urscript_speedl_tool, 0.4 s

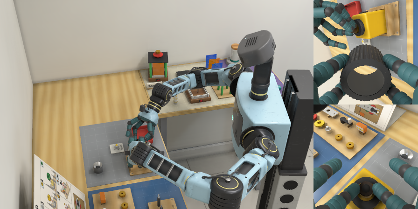R -91 1144 1269, -47 59 -65, -81 0 59, 57, tips 19 -37 131, 19 37 131, -19 16 131, -19 -15 131. L -93 1080 1124, -18 65 74, -4 75 -66, 39, tips 18 28 131, 19 -28 130, -19 -26 130, -19 26 131. Base. Camera 1302, -1 61 80, 100 1 0

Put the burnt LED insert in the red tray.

speedl(in_tool([0.015, 0.000, -0.012, 0.00, 0.00, 0.00]), a=5) # right
rq_move(124) # right
set_thumb([0.000, 0.000, 0.000]) # right
set_index([0.000, 0.000, 0.000]) # right
set_middle([0.000, 0.000, 0.000]) # right
set_ring([0.000, 0.000, 0.000]) # right
speedl(in_tool([0.000, 0.000, 0.000, 0.00, 0.00, 0.00]), a=5) # left
rq_move(201) # left
set_thumb([0.000, 0.000, 0.000]) # left
set_index([0.000, 0.003, 0.000]) # left
set_middle([0.000, 0.000, 0.000]) # left
set_ring([0.000, -0.003, 0.000]) # left
set_base([0.000, 0.000, 0.000])
